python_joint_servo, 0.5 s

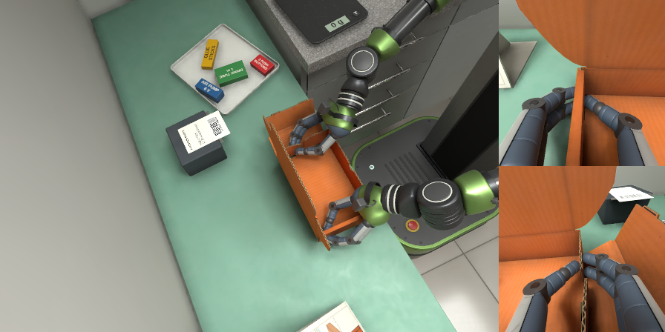R joints -14 -20 91 81 -26 18, 489 -106 842, 89 -3 -46, -3 -100 0, 3, tips 0 -11 145, 12 10 146, -12 10 147. L joints -9 -14 89 61 -37 34, 526 111 829, 83 1 -55, -5 -99 -10, 5, tips 0 10 144, 12 -13 146, -12 -11 145. Torso joints 713. Base. Camera 669 244 1656, -6 -40 -91, -90 42 -13
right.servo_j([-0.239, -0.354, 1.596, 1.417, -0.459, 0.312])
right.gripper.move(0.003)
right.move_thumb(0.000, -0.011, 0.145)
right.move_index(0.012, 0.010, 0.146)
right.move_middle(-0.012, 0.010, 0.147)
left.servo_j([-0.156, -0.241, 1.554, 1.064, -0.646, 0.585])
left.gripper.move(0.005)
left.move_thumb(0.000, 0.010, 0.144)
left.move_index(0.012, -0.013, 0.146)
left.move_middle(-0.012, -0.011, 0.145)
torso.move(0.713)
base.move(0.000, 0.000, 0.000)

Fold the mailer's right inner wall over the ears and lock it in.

right.servo_j([-0.089, -0.409, 1.979, 1.041, -0.799, 0.886])
right.gripper.move(0.032)
right.move_thumb(0.000, -0.028, 0.146)
right.move_index(0.012, 0.027, 0.147)
right.move_middle(-0.012, 0.027, 0.147)
left.servo_j([-0.148, -0.234, 1.490, 1.210, -0.616, 0.441])
left.gripper.move(0.000)
left.move_thumb(0.000, 0.004, 0.141)
left.move_index(0.012, -0.005, 0.143)
left.move_middle(-0.012, -0.005, 0.143)
torso.move(0.712)
